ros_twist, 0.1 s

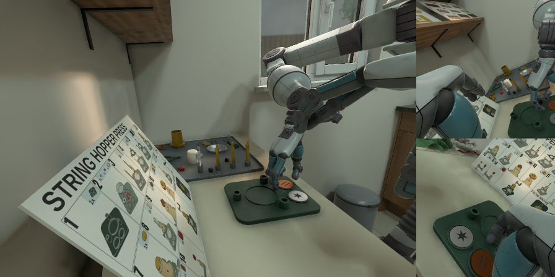R 506 -71 29, 0 4 -100, 86 51 2, 46, tips 25 14 146, 25 107 150, 8 56 114. L 536 192 234, 26 -36 -90, -51 73 -45, 119, tips 21 14 152, 30 -130 154, 6 -130 154. Base. Camera 742 435 344, -1 -95 -30, -100 4 -7

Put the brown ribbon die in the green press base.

right_twist: {linear: {x: 0.000, y: 0.000, z: 0.000}, angular: {x: 0.00, y: 0.00, z: 0.00}}
right_gripper: {position: 0.113}
right_thumb: {thumb_x: -0.002, thumb_y: -0.042, thumb_z: -0.009}
right_index: {index_x: -0.003, index_y: 0.015, index_z: -0.007}
right_middle: {middle_x: 0.006, middle_y: 0.148, middle_z: 0.022}
left_twist: {linear: {x: 0.000, y: 0.000, z: 0.000}, angular: {x: 0.00, y: 0.00, z: 0.00}}
left_gripper: {position: 0.119}
left_thumb: {thumb_x: 0.000, thumb_y: 0.000, thumb_z: 0.000}
left_index: {index_x: 0.000, index_y: 0.000, index_z: 0.000}
left_middle: {middle_x: 0.000, middle_y: 0.000, middle_z: 0.000}
cmd_vel: {linear: {x: -0.001, y: -0.001}, angular: {z: -0.01}}
